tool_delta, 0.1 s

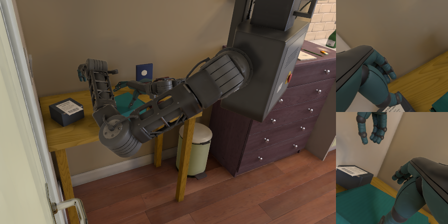R -178 634 1113, -63 78 5, -70 -59 40, 92, tips 15 -5 125, 21 102 125, 4 102 125, -13 102 122. L -324 537 1066, -21 92 34, 48 40 -78, 31, tips 15 -24 124, 21 -70 125, 4 -70 125, -13 -71 122. Base. Camera 752, 4 53 85, 100 -7 0

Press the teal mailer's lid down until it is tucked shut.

R506487491490500497504t500496499i500500500m500501499 L500501500500500500501t500501500i500499500m500500500r500500500 B500500500
